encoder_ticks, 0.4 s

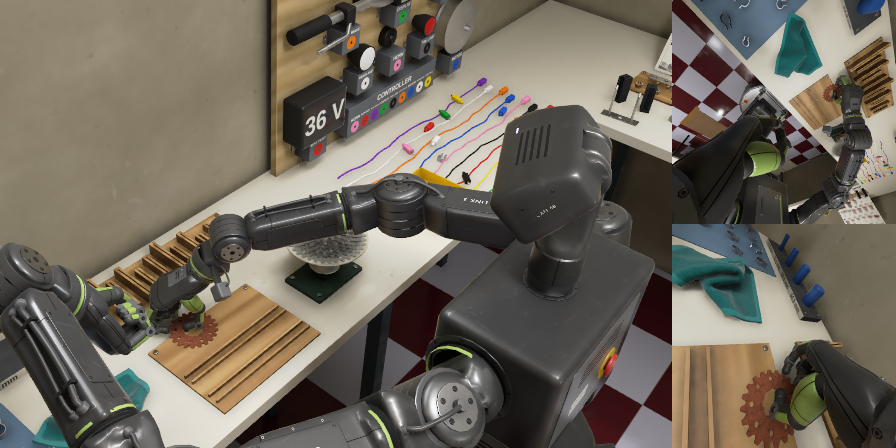R joints 79 -9 -94 43 81 -44 6, 595 153 1, -1 0 -100, 67 74 -1, 12, tips 19 27 107, 21 64 108, 6 44 68, -10 40 60, -21 39 55. L joints 124 71 -105 81 141 -103 114, 419 320 323, -3 -98 -20, 11 -21 97, 0, tips 32 -78 94, 29 -110 121, 5 -40 64, -10 -37 59, -22 -38 55. Torso joints 372. Base. Camera -211 768 1067, 47 -62 -63, -77 -64 5
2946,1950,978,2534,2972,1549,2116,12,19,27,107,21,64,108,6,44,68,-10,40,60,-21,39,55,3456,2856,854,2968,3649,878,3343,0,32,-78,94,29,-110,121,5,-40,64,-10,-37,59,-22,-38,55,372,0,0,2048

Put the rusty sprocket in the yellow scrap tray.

2959,1958,982,2554,2969,1537,2129,0,19,42,100,21,48,99,6,44,64,-10,41,57,-21,40,53,3457,2857,854,2969,3649,879,3344,0,32,-78,94,29,-109,122,5,-40,64,-10,-38,59,-22,-37,55,372,0,0,2048
